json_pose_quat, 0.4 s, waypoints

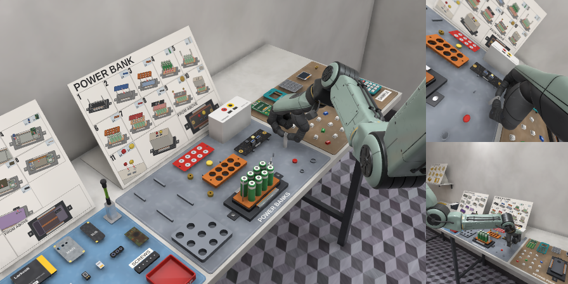R 620 -263 854, 0 0 -100, 99 17 0, 1, tips 22 40 128, 25 68 130, 8 53 89, -13 49 79. Base. Camera -53 497 1665, 62 -46 -64, -62 -79 -3
{"arm": {"position": [0.620, -0.263, 0.854], "rotation": [0.001, -0.644, -0.765, 0.000], "gripper": 0.001, "thumb": [0.022, 0.040, 0.128], "index": [0.025, 0.068, 0.130], "middle": [0.008, 0.053, 0.089], "ring": [-0.013, 0.049, 0.079]}, "base": [0.000, 0.000, 0.000]}

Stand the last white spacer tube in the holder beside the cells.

{"arm": {"position": [0.621, -0.263, 0.863], "gripper": 0.000, "thumb": [0.023, 0.046, 0.127], "index": [0.026, 0.063, 0.128], "middle": [0.008, 0.053, 0.082], "ring": [-0.013, 0.048, 0.073]}}
